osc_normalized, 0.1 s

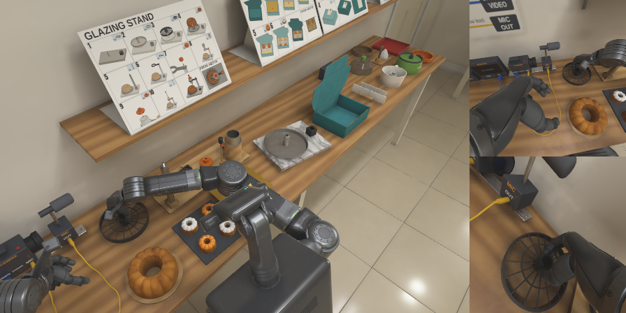R 658 150 47, 0 0 -100, 95 31 0, 30, tips 15 22 124, 24 67 125, 6 68 125, -10 42 56, -22 42 51. L 417 345 242, -3 -52 -85, -96 -21 16, 58, tips 15 -10 124, 24 -84 126, 6 -83 125, -10 -40 66, -21 -39 60. Base. Camera -112 291 987, 54 -48 -69, -66 -75 0

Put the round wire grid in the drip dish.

[-0.085, -0.029, 0.087, 0.003, 0.003, -0.003, 0.69, 0.000, 0.000, 0.000, 0.000, 0.000, 0.000, 0.000, -0.006, 0.000, 0.000, 0.000, 0.000, 0.000, 0.000, 0.000, -0.006, -0.037, -0.055, 0.050, -0.043, -0.118, -0.40, 0.000, 0.000, 0.000, 0.000, 0.000, 0.000, 0.000, 0.000, 0.000, 0.000, 0.000, 0.000, 0.000, 0.000, 0.000, 0.000, 0.000, 0.000]
